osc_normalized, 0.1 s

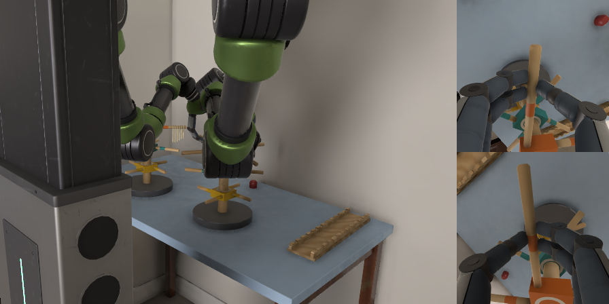R 540 171 244, 15 -8 -99, -90 41 -17, 6, tips 0 -13 145, 12 10 146, -12 10 146. L 609 415 244, 16 -7 -98, 90 -41 17, 6, tips 0 11 144, 12 -12 145, -12 -12 145. Base. Camera -398 -612 582, 72 65 -26, 68 -73 4

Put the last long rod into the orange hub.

[0.004, 0.016, -0.001, 0.000, 0.000, 0.000, 1.00, 0.000, 0.000, 0.000, 0.000, 0.000, 0.000, 0.000, 0.000, 0.000, -0.009, -0.010, -0.001, 0.000, 0.000, 0.000, 1.00, 0.000, 0.000, 0.000, 0.000, 0.000, 0.000, 0.000, 0.000, 0.000, 0.000, 0.000, 0.000]
